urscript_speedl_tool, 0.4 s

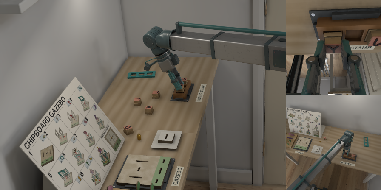R 43 945 1748, 36 93 -9, 25 0 97, 25. Base. Camera 1805, -6 49 87, 99 11 0

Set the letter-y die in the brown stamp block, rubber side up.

speedl(in_tool([0.009, 0.000, 0.021, 0.00, 0.00, 0.00]), a=5)
rq_move(213)
set_base([0.000, 0.000, 0.000])
